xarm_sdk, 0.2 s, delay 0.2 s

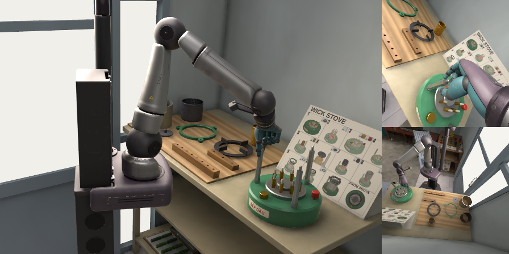R 461 -15 194, 0 0 -100, 63 78 0, 14, tips 16 26 124, 15 67 125, 6 43 74, -10 40 66, -21 39 60. Base. Camera -98 -1204 776, 23 90 -37, 97 -22 6
arm.set_servo_cartesian([461.3, -14.8, 194.1, 180.0, 0.3, 140.8])
arm.set_gripper_position(123)
arm.move_thumb(15.6, 26.3, 124.1)
arm.move_index(14.9, 67.2, 125.2)
arm.move_middle(6.3, 43.2, 73.8)
arm.move_ring(-9.7, 40.1, 65.8)
arm.move_little(-21.5, 39.3, 59.7)
base.move(0.0, 0.0, 0.0)

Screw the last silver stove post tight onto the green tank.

arm.set_servo_cartesian([461.3, -15.3, 194.6, 180.1, 0.2, 137.4])
arm.set_gripper_position(47)
arm.move_thumb(15.0, 32.9, 124.2)
arm.move_index(16.0, 59.8, 125.3)
arm.move_middle(6.1, 43.5, 74.0)
arm.move_ring(-9.7, 40.2, 65.3)
arm.move_little(-21.3, 39.3, 59.7)
base.move(-0.1, -0.1, 0.0)
